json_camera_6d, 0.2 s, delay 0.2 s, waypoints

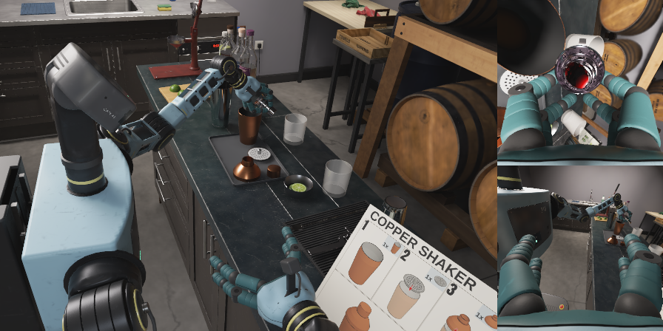R 9 148 688, -46 -46 76, 89 -30 36, 112, tips 19 -66 131, 19 66 131, -19 66 131, -19 -66 131. L 58 -210 1468, 62 47 63, 66 -75 -10, 37, tips 19 26 131, 19 -27 131, -19 -12 128, -19 12 128. Base. Camera 812, 6 -83 -55
{"right": {"position": [0.009, 0.148, 0.688], "rotation": [-0.062, -0.839, -0.540, 0.886, -0.295, 0.357], "gripper": 0.112, "thumb": [0.019, -0.066, 0.131], "index": [0.019, 0.066, 0.131], "middle": [-0.019, 0.066, 0.131], "ring": [-0.019, -0.066, 0.131]}, "left": {"position": [0.058, -0.210, 1.468], "rotation": [-0.427, -0.476, 0.769, 0.659, -0.746, -0.096], "gripper": 0.037, "thumb": [0.019, 0.026, 0.131], "index": [0.019, -0.027, 0.131], "middle": [-0.019, -0.012, 0.128], "ring": [-0.019, 0.012, 0.128]}, "base": [0.000, 0.000, 0.000]}

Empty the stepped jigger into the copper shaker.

{"right": {"position": [0.009, 0.149, 0.687], "rotation": [-0.062, -0.838, -0.542, 0.886, -0.296, 0.357], "gripper": 0.112, "thumb": [0.019, -0.066, 0.131], "index": [0.019, 0.066, 0.131], "middle": [-0.019, 0.066, 0.131], "ring": [-0.019, -0.066, 0.131]}, "left": {"position": [0.057, -0.220, 1.470], "rotation": [-0.504, -0.272, 0.820, 0.428, -0.903, -0.037], "gripper": 0.023, "thumb": [0.019, 0.016, 0.129], "index": [0.019, -0.011, 0.127], "middle": [-0.019, -0.011, 0.128], "ring": [-0.019, 0.011, 0.128]}, "base": [0.000, 0.000, 0.000]}
